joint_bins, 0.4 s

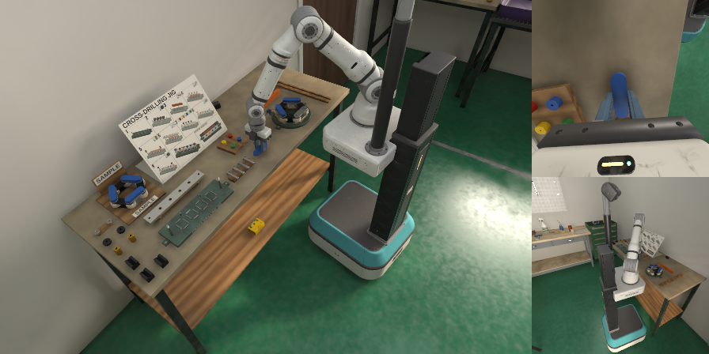R joints -54 38 113 0 28 135, 350 395 30, 0 0 -100, -99 -15 0, 25. Torso joints 540. Base. Camera -546 1135 1136, 51 -43 -75, -71 -70 -8

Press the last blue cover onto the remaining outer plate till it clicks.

140 93 147 128 143 118 37 128 128 128 128
